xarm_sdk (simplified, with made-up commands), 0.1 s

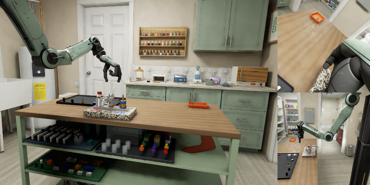R 658 -137 1022, 1 1 -100, 36 -93 0, 38, tips 19 17 149, 20 96 150, 8 52 89, -13 48 80. Base. Camera -340 -804 1143, 89 42 -17, 43 -90 2
arm.set_servo_cartesian([657.8, -136.8, 1021.5, -179.7, -0.7, 21.1])
arm.set_gripper_position(283)
arm.move_thumb(19.3, 16.7, 148.6)
arm.move_index(19.7, 95.9, 150.3)
arm.move_middle(7.6, 52.4, 89.3)
arm.move_ring(-13.4, 48.1, 79.5)
base.move(0.0, 0.0, 0.0)

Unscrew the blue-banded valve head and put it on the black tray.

arm.set_servo_cartesian([641.1, -162.5, 1028.8, -180.0, 0.0, 11.5])
arm.set_gripper_position(285)
arm.move_thumb(19.3, 16.4, 148.7)
arm.move_index(19.7, 96.4, 150.3)
arm.move_middle(7.4, 52.9, 89.6)
arm.move_ring(-13.4, 48.1, 79.6)
base.move(0.1, 0.0, 0.0)
